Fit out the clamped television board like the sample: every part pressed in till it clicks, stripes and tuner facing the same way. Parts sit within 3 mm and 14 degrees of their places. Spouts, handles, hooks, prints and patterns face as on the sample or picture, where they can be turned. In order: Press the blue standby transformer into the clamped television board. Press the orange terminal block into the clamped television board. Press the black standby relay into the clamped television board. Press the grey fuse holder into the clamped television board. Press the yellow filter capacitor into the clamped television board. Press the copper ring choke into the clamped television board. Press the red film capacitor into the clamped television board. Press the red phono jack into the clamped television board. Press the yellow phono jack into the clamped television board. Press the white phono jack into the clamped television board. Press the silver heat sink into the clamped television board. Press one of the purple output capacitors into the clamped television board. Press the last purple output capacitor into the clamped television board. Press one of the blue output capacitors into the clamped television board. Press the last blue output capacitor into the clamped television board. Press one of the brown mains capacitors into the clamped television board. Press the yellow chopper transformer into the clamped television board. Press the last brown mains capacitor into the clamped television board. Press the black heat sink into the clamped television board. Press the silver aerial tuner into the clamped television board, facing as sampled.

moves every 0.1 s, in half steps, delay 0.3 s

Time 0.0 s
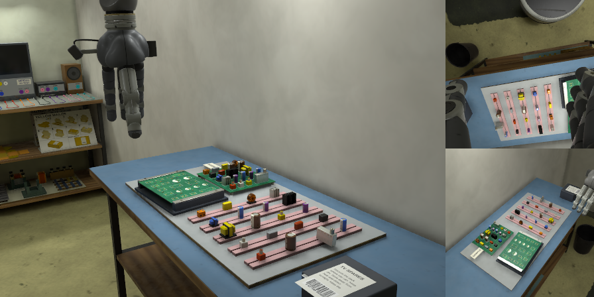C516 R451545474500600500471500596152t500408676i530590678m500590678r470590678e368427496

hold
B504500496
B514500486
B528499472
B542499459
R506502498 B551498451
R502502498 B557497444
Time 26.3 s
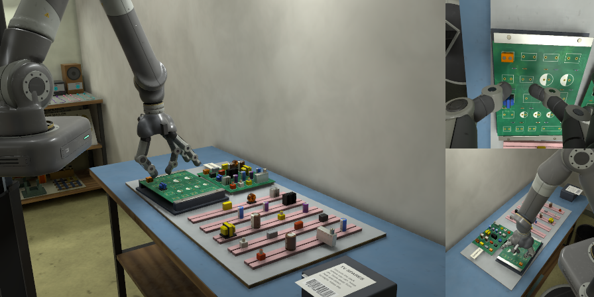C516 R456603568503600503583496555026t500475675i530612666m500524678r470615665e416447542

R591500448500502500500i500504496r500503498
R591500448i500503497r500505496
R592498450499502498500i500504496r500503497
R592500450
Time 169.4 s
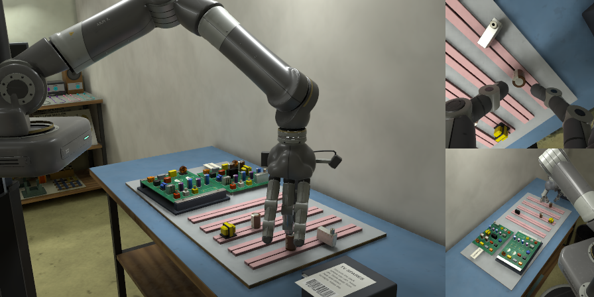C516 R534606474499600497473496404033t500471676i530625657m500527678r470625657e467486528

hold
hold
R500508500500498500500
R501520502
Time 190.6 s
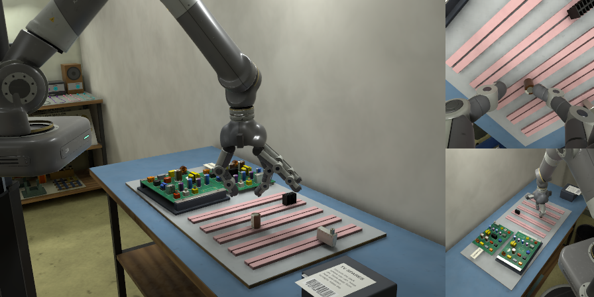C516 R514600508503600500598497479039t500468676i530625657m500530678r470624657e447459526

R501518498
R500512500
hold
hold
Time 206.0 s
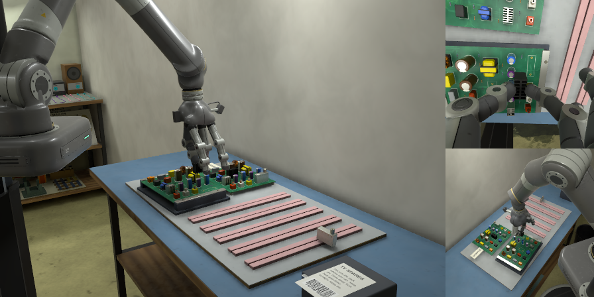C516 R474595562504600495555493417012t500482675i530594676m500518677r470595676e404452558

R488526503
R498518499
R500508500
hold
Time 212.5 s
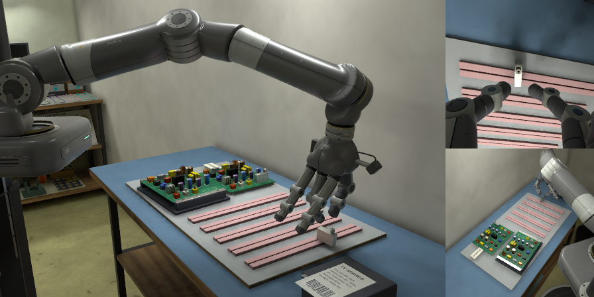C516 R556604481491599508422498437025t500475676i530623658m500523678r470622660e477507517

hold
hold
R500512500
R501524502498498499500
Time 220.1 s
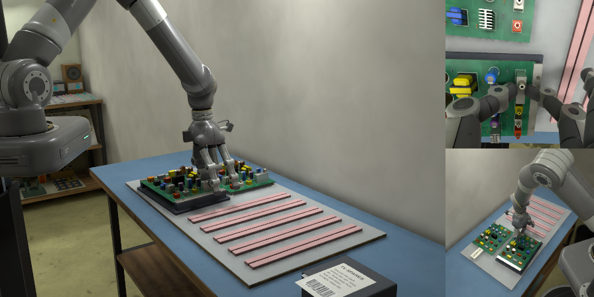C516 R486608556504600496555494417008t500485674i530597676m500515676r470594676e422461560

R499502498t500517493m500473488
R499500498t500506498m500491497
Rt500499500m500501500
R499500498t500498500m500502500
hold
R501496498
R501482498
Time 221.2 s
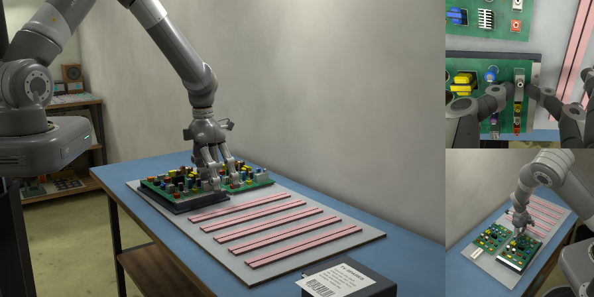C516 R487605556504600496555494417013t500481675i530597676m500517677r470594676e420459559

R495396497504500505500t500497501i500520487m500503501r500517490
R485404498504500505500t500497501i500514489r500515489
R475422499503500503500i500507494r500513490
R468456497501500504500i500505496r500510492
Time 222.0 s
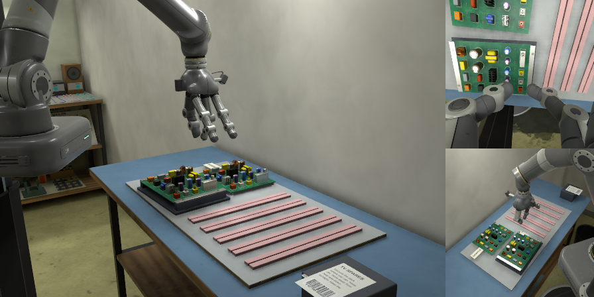C516 R480571555501600500555500417019t500478675i530621661m500520678r470623659e402442541

Ri500502498
R500500500i500504496
hold
hold
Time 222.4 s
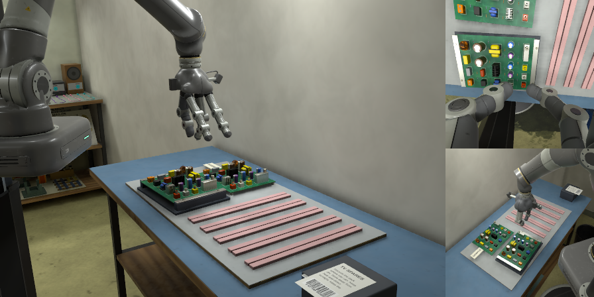C516 R478572555500600500555500417020t500478675i530622660m500520678r470624657e401442540

hold
hold
hold
hold
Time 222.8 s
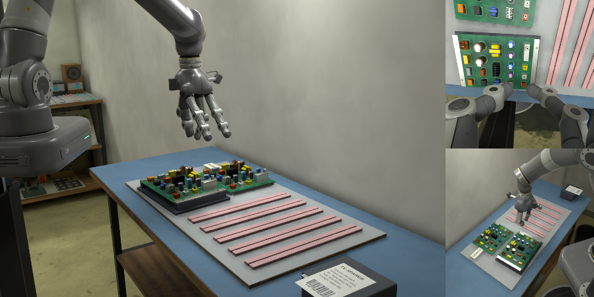C516 R478572555500600500555500417020t500478675i530622659m500520678r470624657e401442540

hold
hold
hold
hold
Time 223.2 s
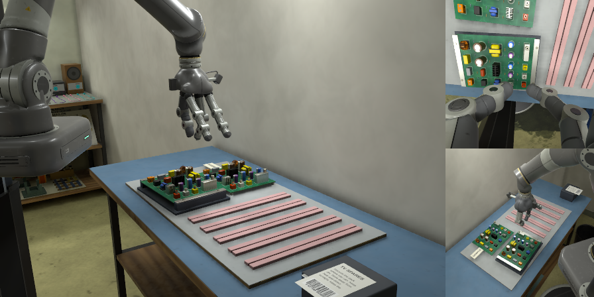C516 R478572555500600500555500417020t500478675i530622659m500520678r470624657e401442540

done
